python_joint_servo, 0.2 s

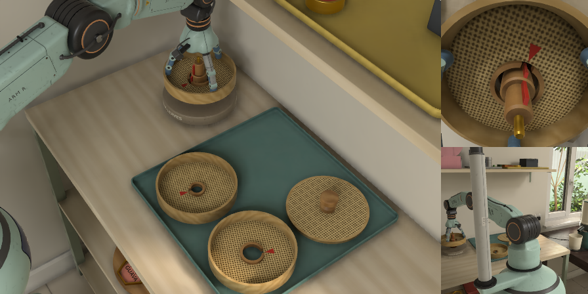R joints -14 68 37 -1 71 -66, 675 169 102, 0 0 -100, 16 99 0, 142, tips 0 -79 147, 73 41 146, -74 42 145. Torso joints 309. Base. Camera -1 -855 1122, 40 55 -73, 81 -59 0
arm.servo_j([-0.241, 1.179, 0.639, -0.022, 1.231, -1.158])
arm.gripper.move(0.142)
arm.move_thumb(0.000, -0.079, 0.147)
arm.move_index(0.073, 0.041, 0.146)
arm.move_middle(-0.074, 0.042, 0.145)
torso.move(0.309)
base.move(0.000, 0.000, 0.000)

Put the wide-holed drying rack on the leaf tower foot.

arm.servo_j([-0.241, 1.177, 0.644, -0.022, 1.227, -1.158])
arm.move_thumb(0.000, -0.086, 0.144)
arm.move_index(0.081, 0.046, 0.141)
arm.move_middle(-0.082, 0.049, 0.139)
